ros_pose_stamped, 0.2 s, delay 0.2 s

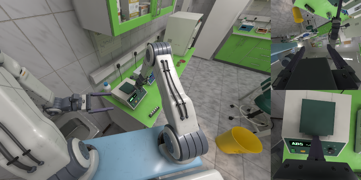R 794 -97 965, 29 29 -91, 71 -71 0, 0. L 539 74 1210, 13 -95 -29, 98 9 17, 80. Camera 236 -14 1634, 64 -12 -76, -18 -98 0
right_pose: {position: {x: 0.7940, y: -0.0966, z: 0.9654}, orientation: {x: -0.904, y: -0.374, z: -0.191, w: 0.082}}
right_gripper: {position: 0.0000}
left_pose: {position: {x: 0.5389, y: 0.0743, z: 1.2105}, orientation: {x: 0.577, y: 0.557, z: -0.351, w: 0.483}}
left_gripper: {position: 0.0800}

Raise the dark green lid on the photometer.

right_pose: {position: {x: 0.8081, y: -0.0833, z: 0.9886}, orientation: {x: -0.906, y: -0.375, z: -0.181, w: 0.073}}
left_pose: {position: {x: 0.5349, y: 0.0102, z: 1.1913}, orientation: {x: 0.704, y: 0.456, z: -0.324, w: 0.438}}
